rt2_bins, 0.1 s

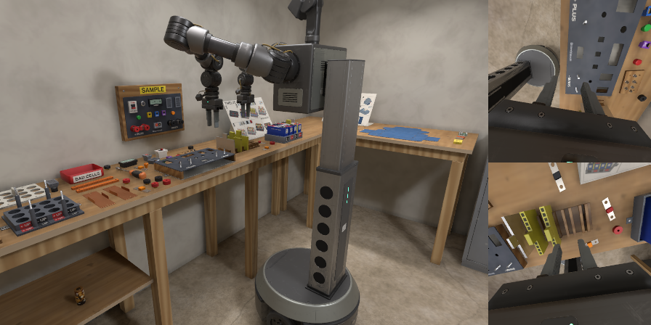R 530 -128 1056, 0 0 -100, -4 -100 0, 32. L 401 281 1072, 0 0 -100, 98 -18 0, 46. Base. Camera -596 1266 1321, 60 -74 -30, -77 -63 0

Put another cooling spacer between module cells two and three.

0 130 141 121 128 128 127 174 128 128 128 128 128 128 149 128 128 128
